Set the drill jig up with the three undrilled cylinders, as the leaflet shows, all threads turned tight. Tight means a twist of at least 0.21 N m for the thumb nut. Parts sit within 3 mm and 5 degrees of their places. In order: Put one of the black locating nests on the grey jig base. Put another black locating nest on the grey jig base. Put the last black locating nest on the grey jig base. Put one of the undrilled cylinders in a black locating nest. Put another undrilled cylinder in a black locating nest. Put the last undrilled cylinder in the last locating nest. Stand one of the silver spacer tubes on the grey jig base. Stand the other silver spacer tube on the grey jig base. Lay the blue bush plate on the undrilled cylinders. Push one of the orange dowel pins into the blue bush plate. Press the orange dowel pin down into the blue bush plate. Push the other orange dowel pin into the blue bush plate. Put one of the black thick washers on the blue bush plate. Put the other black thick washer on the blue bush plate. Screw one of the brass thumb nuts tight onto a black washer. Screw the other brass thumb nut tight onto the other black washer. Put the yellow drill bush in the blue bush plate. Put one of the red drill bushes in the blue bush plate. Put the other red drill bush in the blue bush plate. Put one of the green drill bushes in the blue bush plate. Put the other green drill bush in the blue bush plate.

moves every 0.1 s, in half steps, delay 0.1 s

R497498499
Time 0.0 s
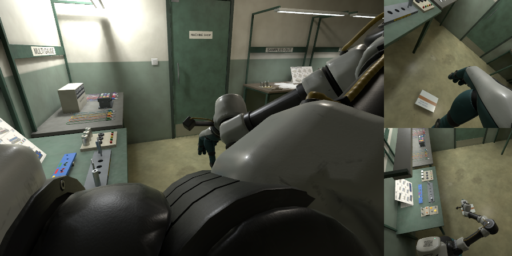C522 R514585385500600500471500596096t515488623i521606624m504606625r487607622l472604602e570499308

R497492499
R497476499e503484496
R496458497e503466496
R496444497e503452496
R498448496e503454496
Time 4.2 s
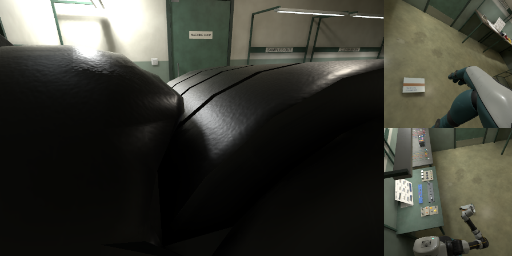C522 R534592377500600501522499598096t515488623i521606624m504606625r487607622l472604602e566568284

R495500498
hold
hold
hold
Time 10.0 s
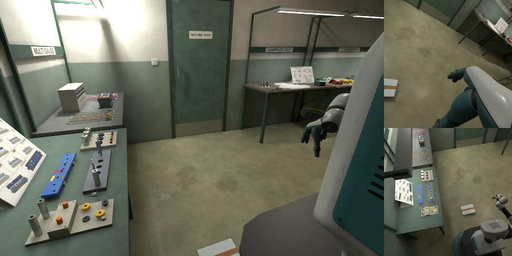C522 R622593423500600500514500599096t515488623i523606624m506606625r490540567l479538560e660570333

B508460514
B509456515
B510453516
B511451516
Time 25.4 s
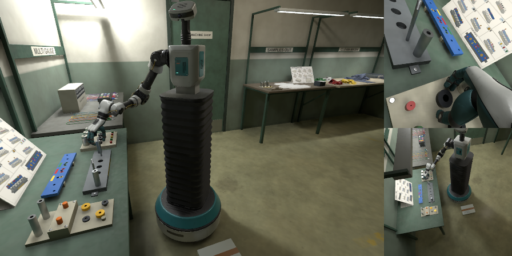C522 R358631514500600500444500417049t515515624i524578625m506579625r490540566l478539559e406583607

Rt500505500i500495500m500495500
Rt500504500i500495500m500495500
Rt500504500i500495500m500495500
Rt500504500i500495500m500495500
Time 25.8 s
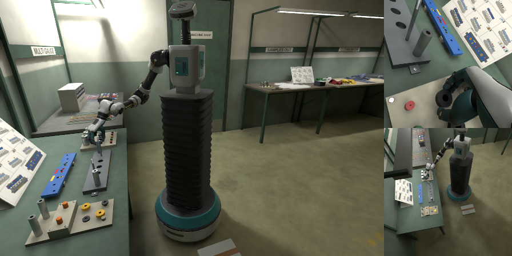C522 R358631515500600500444500417036t515520624i524571626m506572625r490540566l478539559e406583607

Rt500505500i500494500m500495500
Rt499500500i500499500m500495500
Rt500507499i499496499m500497499
Rt502521494i499490497m500492496r500500497l500500498
Rt503533489i498485495m500488494l501500497
Rm500488495r500500497
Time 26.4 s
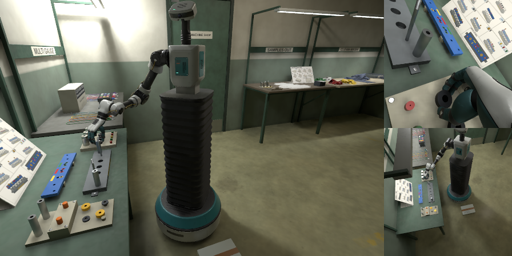C522 R358631515500600500444500417031t515522624i524568625m506567625r490540565l478539559e406583607

R504488498t502525493i498487497m500490497r500500497l501501498
R504466498m499490496r500500497l500500498
R503436496r500500497l500500498
R503412492r500500497l500500498
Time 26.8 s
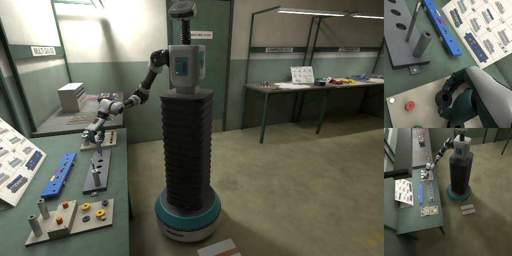C522 R358629515500600500444500417029t515524624i524569626m506567625r490540561l479540555e405582608

R505408469500502500500t503528491i498485495m500488495l500501498
R509426431500504500500t504531489i498483494m500486494r500501497l500501498
R513450395500506500500t504534487i498481494m500485494l500501498
R518472378i498482494
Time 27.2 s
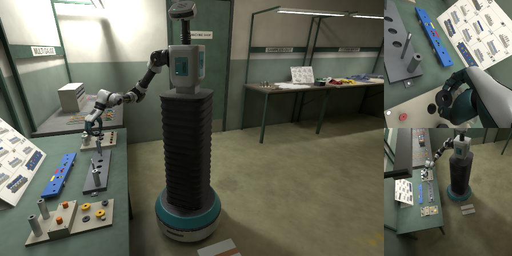C522 R358615511500600500443500418029t515523624i524568625m506567625r490540559l479540553e400580603

R522486376500504500500r499501499l500501499
R523492379500504500500
R530492385500506500500
R540490387r500502499
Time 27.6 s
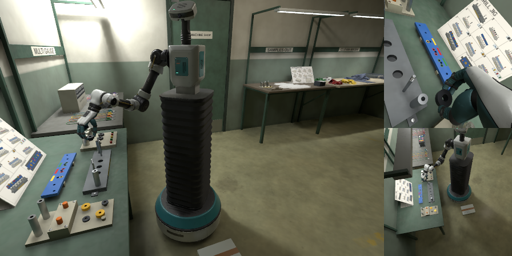C522 R362610485501600500440500420029t515524624i524569625m506567625r490541556l478542551e413587571

R552492392499504503500
R560492395499504503500
R569494399498506501500
R575492403498506501500
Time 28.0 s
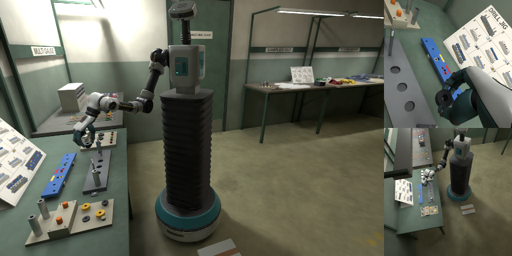C522 R369610466500600501438501422029t515524624i524569625m506567625r490543556l478542551e426583548

R579502410500506500500
R579510410
R565534428500504500500
R545560451498504501500
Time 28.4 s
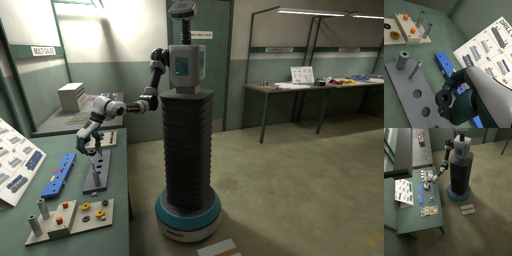C522 R385611444500600501435501424029t515524624i524569625m506567625r490543556l478542551e437575533

R523574478
R508566494
R501542502
hold
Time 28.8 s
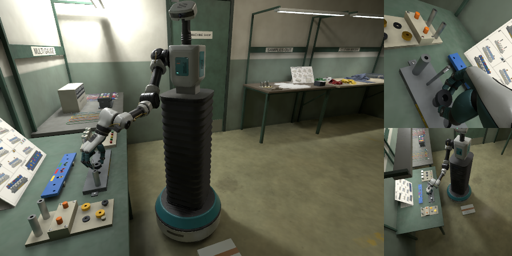C522 R392623437500600501434501425029t515524624i524569625m506567625r490543556l478542551e439571529

hold
R503496501
hold
hold
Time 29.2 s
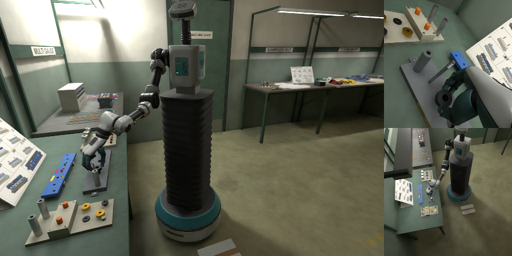C522 R391626437500600500434500425029t515524624i524569625m506567625r490543556l478542551e439571529

hold
hold
R502494504
hold
hold
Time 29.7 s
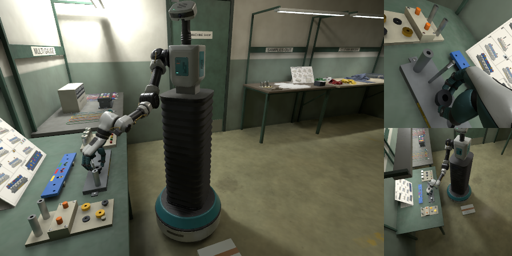C522 R391626437500600500434500425029t515524624i524569625m506567625r490543556l478542551e439571529

hold
Rt505534487i497481494
R501500502
R501504502
R499506503
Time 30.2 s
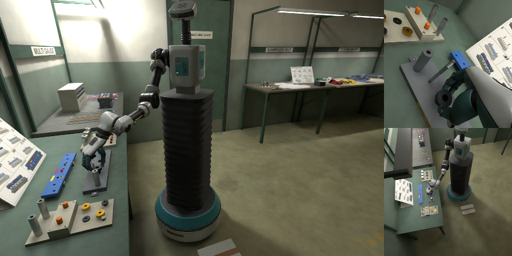C522 R391627438500600500434500425029t516524624i524569625m506567625r490543556l478542551e439571529

R500504500
R500504500
R503504501
R504508503
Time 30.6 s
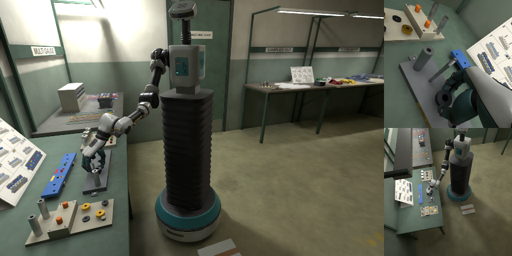C522 R391628437500600500434500425029t516524624i524569625m506567625r490543556l478542551e438571529

R504508503
R503508501
R503506501
R503504501
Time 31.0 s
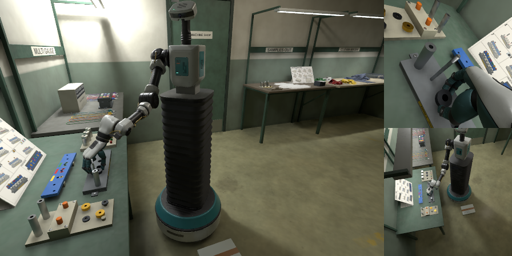C522 R391631438500600500434500425029t516524624i524569625m506567625r490543556l478542551e438571529

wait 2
Rt503526492i498485496m500489496
Rt501509498i499495499m500496499
Rt500499500i500501500m500501500
Rt500497500i500503500m500503500
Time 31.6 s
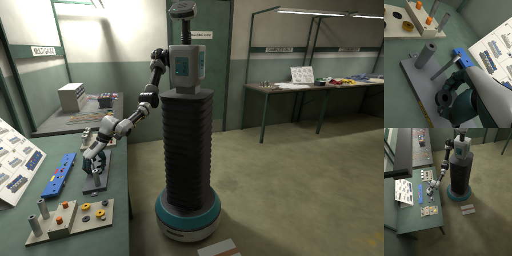C522 R391631437500600500434500425030t516523624i524569625m506567625r490543556l478542551e438571529

Rt500496500i500505500m500505500
Rt500490500i500511500m500511500r500498504l501498503
Rt499490500i499512500m500509500l500499503
Ri499510500m500505500r500498507l500498505
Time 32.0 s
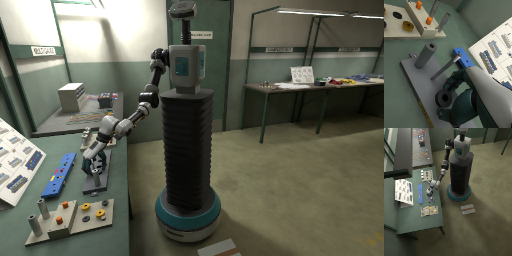C522 R391631437500600500434500425041t516518624i524575625m506574625r490542557l478541552e438571529

Rt499499500r500500504l500499503
Rt500503500m500501500r500500502
R503494501i500498500r500500504l501499504
R503476501t500509500i500497500m500497500r500499503l501500503
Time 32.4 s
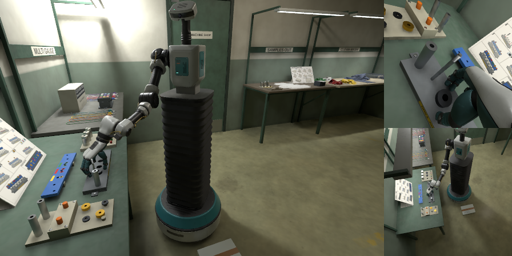C522 R391631438500600500434500425054t515512624i523584625m506578625r490541563l478540556e438571529

R503452501t501518498i500492500m500492499r500500499l501500499
R503422501t502525495i499488499m500489498
R502402504500504500500t500493500i500499500m500504500r500500501l500500501
R496390515500514500500m500508501r500500502l500500502
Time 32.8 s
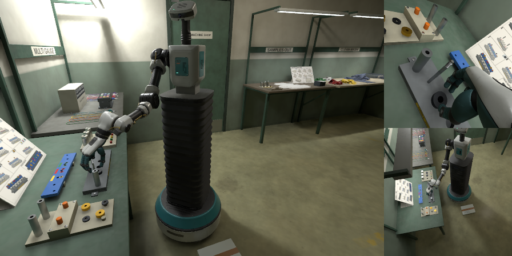C522 R391626438500600500434500425034t516526623i523578625m506573624r490540564l479539558e439572529

R489392532500526500500r500500502
R477418562500534500500r500500501l500500501
R466448590500536500500
R457478608503538501500
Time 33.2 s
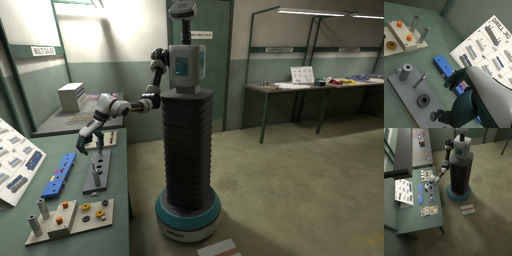C522 R389606441500600499425500433048t515516624i523578625m506579625r490540565l479539559e440573530

R455492613503538501500
R457500612502536499500
R455504613502536499500
R455504613501536502500
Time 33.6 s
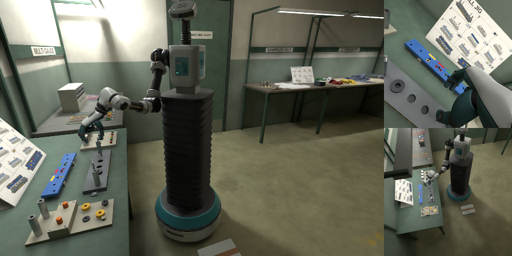C522 R380602464500600500410500457049t515515624i523579625m506579625r490540566l478539560e438582541

R457506612501538502500
R459504611502536499500
R457504612502536499500
R456504611502536499500
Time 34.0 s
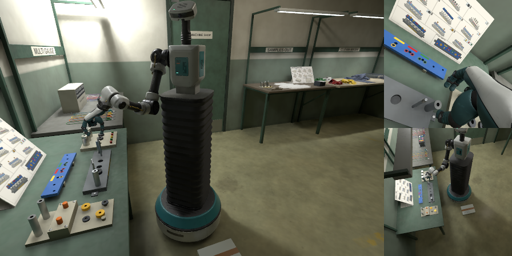C522 R371604486500600500402500480049t515515624i523579625m506579625r490540566l478539560e432588555

R456504611501536502500
R456504611501536502500
R459508611502536499500
R459518607502536499500
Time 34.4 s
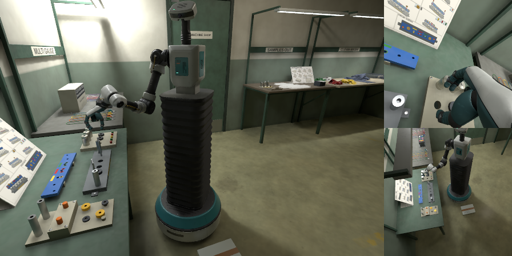C522 R363605505500600500400500501049t515515624i523579625m506579625r490540566l478539560e422591571

R462532599502534499500
R473558573501530502500
R484574541500524500500
R496572515500514500500
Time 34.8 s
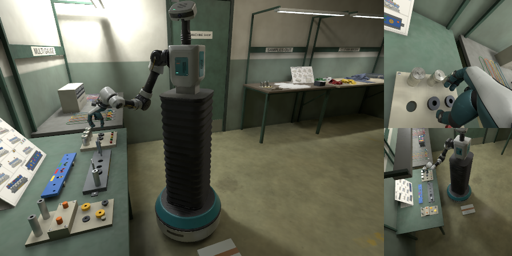C522 R354612527500600500404500527049t515515624i523579625m506579625r490540566l478539560e412589589

R501554502
R504530498
hold
hold
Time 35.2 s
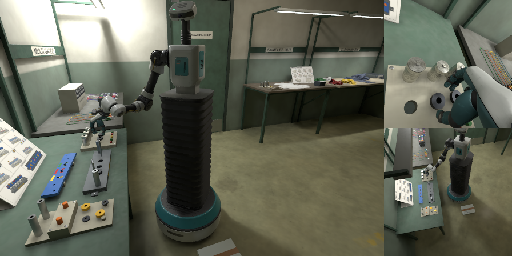C522 R354624529500600500406500533049t515515624i523579625m506579625r490540566l478539560e416591591

hold
hold
hold
R501496497
hold
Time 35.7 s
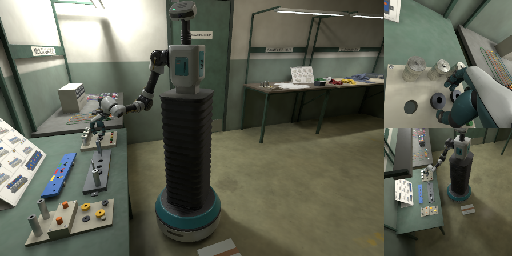C522 R354624529500600500406500533049t515515624i523579625m506579625r490540566l478539560e416591591

R501498497
hold
hold
hold
R503508501
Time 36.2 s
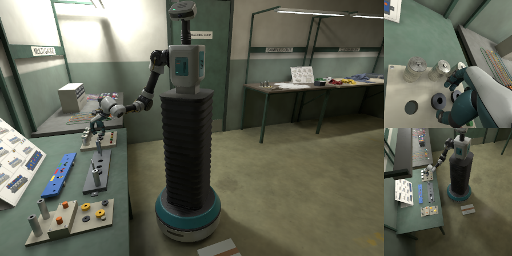C522 R353624529500600500406500533049t515515624i523579625m506579625r490540566l478539560e416591590

R503520501
R503528501
R502526499
R504520498
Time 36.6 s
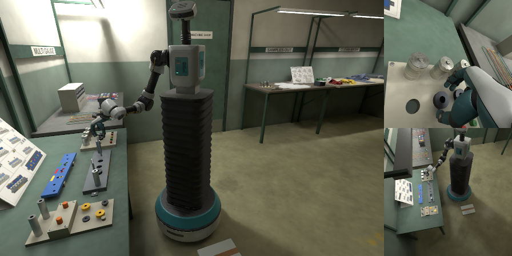C522 R353628529500600500406500533049t515515624i523579625m506579625r490540566l478539560e417591591

R504514498
R502506499
hold
hold
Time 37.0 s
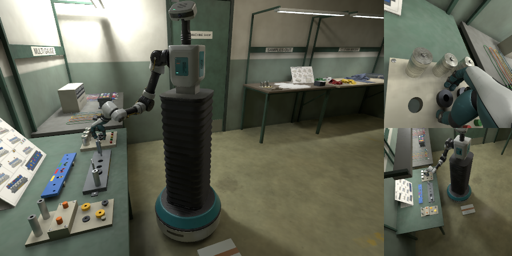C522 R354631529500600500406500533049t515515624i523579625m506579625r490540566l478539560e418592590

hold
Rt500506500i500495500m500496500
hold
Ri500495500m500496500
Rt500504500i500495500m500496500
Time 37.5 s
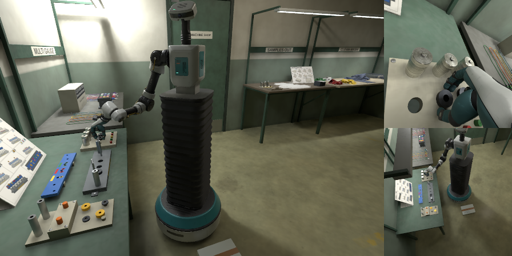C522 R353631529500600500406500533040t515520624i523574625m506575625r490540566l478539560e418592590

Ri500495500m500496500
Rt500503500i500495500m500496500
Rt500499500i501500500m500496500
Rm500496500
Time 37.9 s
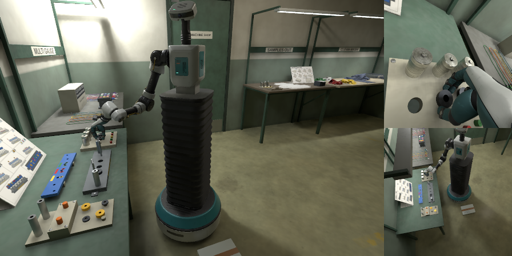C522 R353631529500600500406500533034t515522624i523570626m506571625r490540566l478539560e418592590

Rt500507499i500496499m500498499
Rt501521495i499489497m500493497r500500497l500500498
Rt501522494i498489497l501500497
Rt502522494i498489497m499491497r500500497
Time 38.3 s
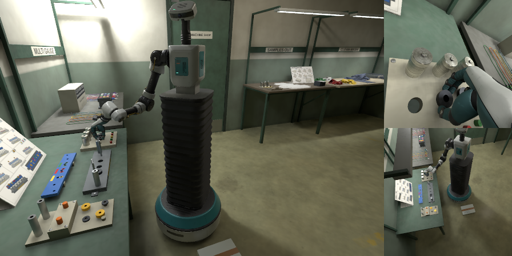C522 R353631529500600500406500533030t515524624i524568625m507570625r490540564l478539558e418592590

R502486499t503524493i498488497m499489496r500500497l501501497
R502464499i499487497r500500497
R505438493t503525492r500500497l500500498
R510416480500498500500i498486496m500488496r500500497l500500498
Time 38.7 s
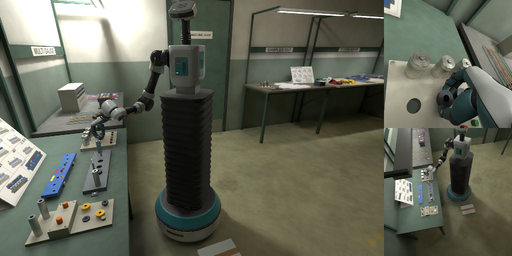C522 R353627529500600500406500533030t515524624i524568625m506570625r490540561l479540555e417591590

R521412456500494500500t503528490i497485495m500487495l500500498
R533426426500492500500t503531489i497483495m500485495r500501498l500501498
R544444403502492499500t503532488m500485494l500501498
R547454392502492499500r499501498
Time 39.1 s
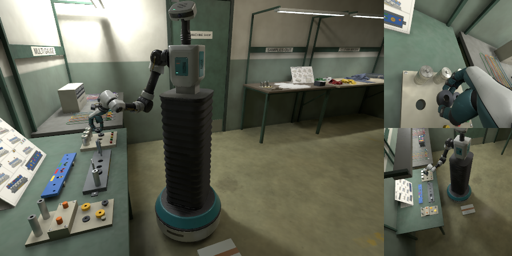C522 R358613519500600499404501529029t515525624i523568625m506570625r490541558l479540552e418591581

R547460392501492502500i498482494r499501499l500501499
R546464395498490501500
R548462394498490501500r500502499
R548462394500492500500
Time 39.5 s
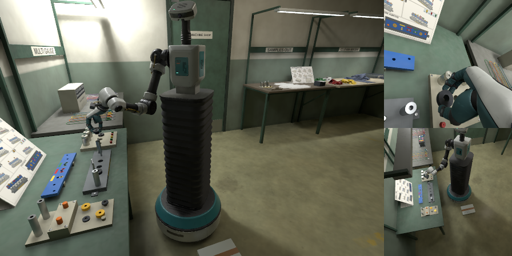C522 R366606500500600500403500525029t515525624i524568625m507570625r490542557l478542551e428589558

R548462394500492500500
R548462394500492500500
R548464394498490501500
R550466393498490501500
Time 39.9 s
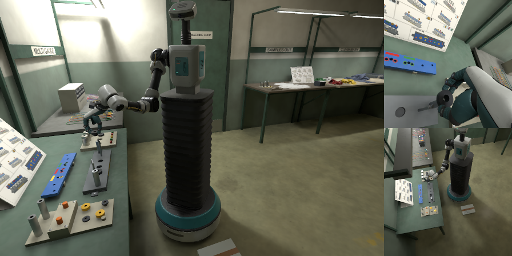C522 R376599476500600501402500518029t515525624i524568625m507570625r490543556l478542551e436580539

R548482394498490501500
R547506397498492501500
R537544417500492500500
R527582447499492498500
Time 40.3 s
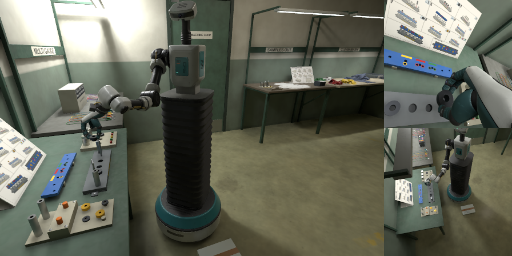C522 R385598455500600501401500512029t515525624i524568625m507570625r490543556l478542551e441568526

R513606476499492498500
R505610496
R502596504
R502576504
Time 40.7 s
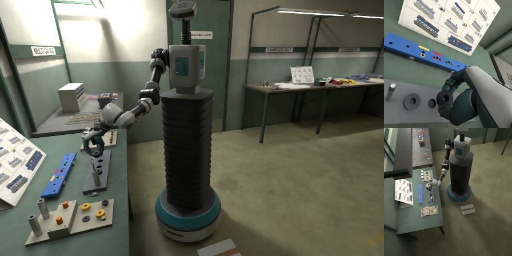C522 R387617450500600501400500508029t515525624i524568625m507570625r490543556l478542551e441565523

R502546504498500501500
hold
R502502504
hold
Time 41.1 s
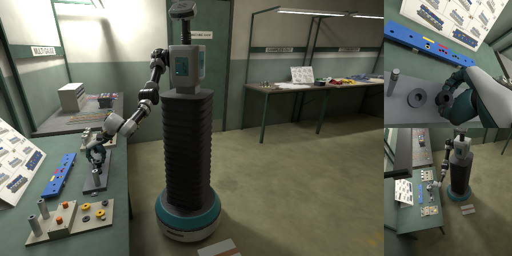C522 R387626450500600500400500508029t515525624i524568625m507570625r490543556l478542551e440564523

hold
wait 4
R504498503t505532488
R502502504
R501506502
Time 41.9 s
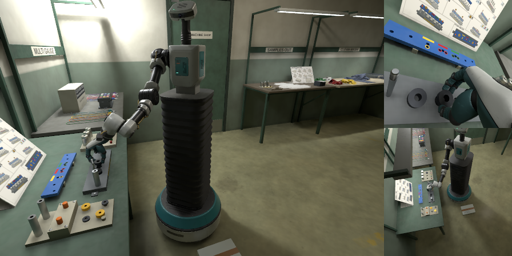C522 R387626450500600500400500508029t515525624i524568625m507570625r490543556l478542551e440565523

R500506500
R502504499
R503504501
R503504501
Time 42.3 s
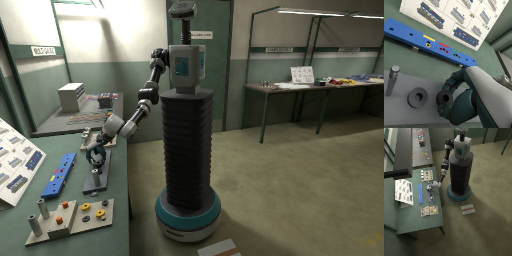C522 R387628450500600500400500508029t516524624i524568625m507569624r490543556l478542551e439564523

R504506503
R504506503
R503508501
hold
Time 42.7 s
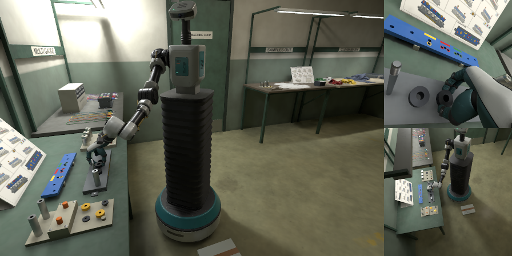C522 R387630450500600500400500508029t516524624i524568625m507569624r490543556l478542551e439563522

R501500502
Rt502532488m499485495
R504498503
hold
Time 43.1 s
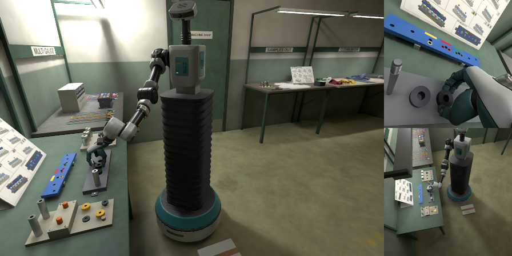C522 R387631450500600500400500508029t516524624i524568625m507569624r490543556l478542551e439563522

Rt502525492i498487496m499489496
Rt501509498i499496499m500496499
Rt501499500i500501500m500501500
Rt501497500i500503500m501503500
Rt500495500i500505500m500505500
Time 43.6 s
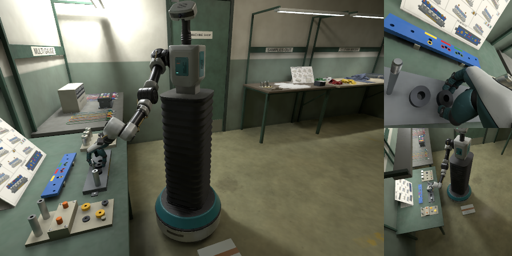C522 R387631450500600500400500508031t515524624i524569625m506570625r490543556l478542551e439562522

Rt500490500i500510500m500510500r500498504l501498502
Rt499493500i500511500m500506500r500499503l501498505
Ri500509500r500498506l501498505
R501494502i499506500r500500504l500499502
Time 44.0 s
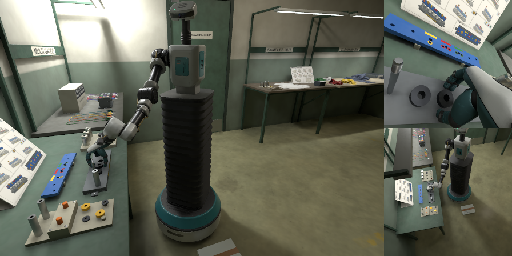C522 R387631450500600500400500508049t515515624i524578625m506579625r490542559l479540553e439563522

R501476502r500500504l500500502
R501452502t500501500i500499500r500500502l500500502
R503424501i500496500r500500502
R504402503r500500502l500500502
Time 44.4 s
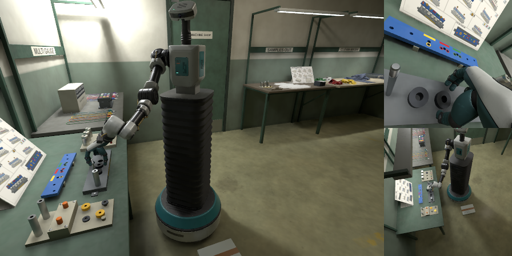C522 R387628450500600500400500508052t515514624i523583625m506579625r490541564l478539557e439564523

R502388508500502500500i500497500
R495386518500506500500r500499501
R483408546500508500500
R471436577501508502500
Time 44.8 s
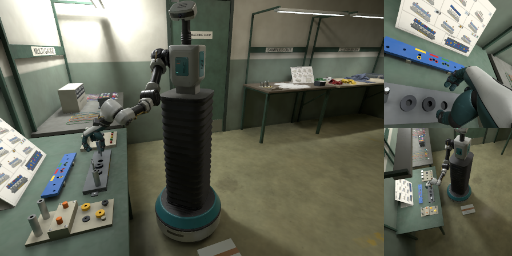C522 R386608452500600500400500509049t515515624i523579625m506579625r490541566l478539559e441566524

R461470602503508501500
R458494610500508500500
R457512612500508500500
R459516611500508500500
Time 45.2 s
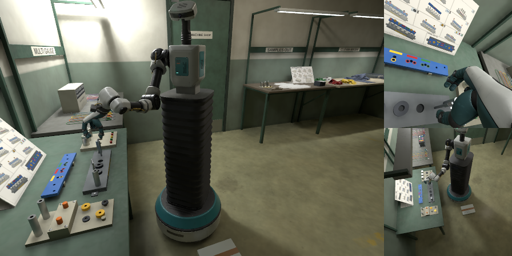C522 R379600469500600500401500515049t515515624i523579625m506579625r490540566l478539559e439576534

R460518609503508501500
R459518607503508501500
R458520610503508501500
R457518608500508500500
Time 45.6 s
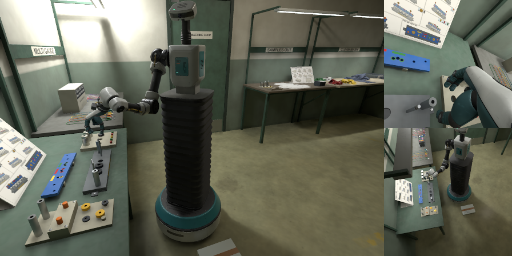C522 R370604491500600500402500520049t515515624i523579625m506579625r490540566l478539559e433586550

R458518610500508500500
R458518610500508500500
R458518610500508500500
R458518610500508500500
